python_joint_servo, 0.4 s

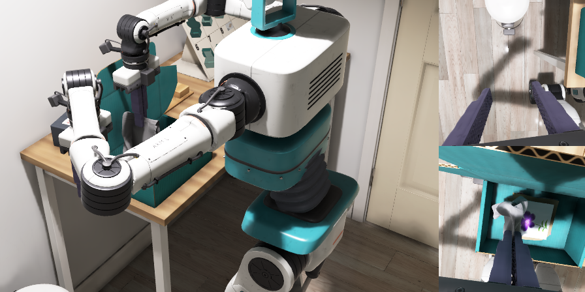R joints 96 -5 -88 82 -84 93 -93, 390 100 205, 0 -1 -100, 0 -100 1, 3. L joints 88 86 -78 129 -85 97 -131, 321 362 198, 0 1 -100, 11 -99 -1, 64. Torso joints 370. Base. Camera -549 1179 1106, 45 -69 -57, -84 -54 0
right.servo_j([1.681, -0.081, -1.534, 1.436, -1.466, 1.619, -1.622])
right.gripper.move(0.003)
left.servo_j([1.530, 1.505, -1.368, 2.252, -1.476, 1.701, -2.279])
left.gripper.move(0.064)
torso.move(0.370)
base.move(0.000, 0.000, 0.000)

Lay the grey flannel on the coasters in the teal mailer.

right.servo_j([1.641, -0.088, -1.570, 1.436, -1.503, 1.579, -1.621])
right.gripper.move(0.000)
